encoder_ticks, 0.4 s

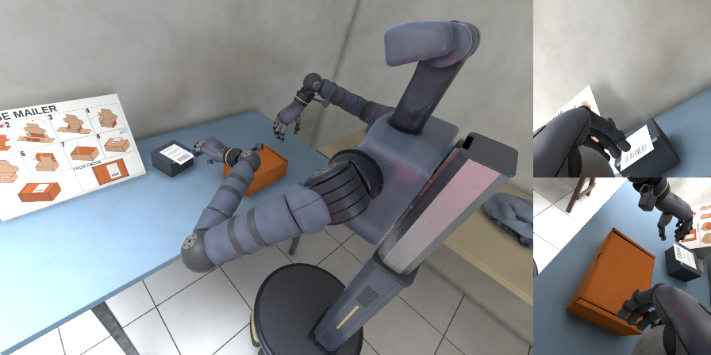R joints 58 51 -50 116 86 -85 -21, 449 -169 162, -1 -17 -98, 21 96 -17, 58, tips 15 10 124, 21 83 125, 4 84 125, -13 84 122, -28 85 109. L joints 39 40 -61 122 -17 -80 76, 572 159 126, 59 7 -81, -80 -12 -59, 26, tips 15 -26 125, 21 -67 125, 4 -67 125, -12 -68 122, -27 -70 109. Torso joints 672. Base. Camera -30 614 703, 43 -62 -65, -73 -67 15
2713,2625,1474,3369,3026,1084,1811,58,15,10,124,21,83,125,4,84,125,-13,84,122,-28,85,109,2486,2504,1355,3434,1858,1137,2908,26,15,-26,125,21,-67,125,4,-67,125,-12,-68,122,-27,-70,109,672,0,0,2048

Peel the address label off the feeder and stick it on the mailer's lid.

2713,2624,1474,3369,3026,1084,1811,58,15,10,124,21,83,125,4,84,125,-13,84,122,-28,85,109,2480,2507,1356,3402,1802,1143,2933,26,15,-26,124,21,-67,125,4,-67,125,-12,-68,122,-27,-70,109,671,0,0,2048
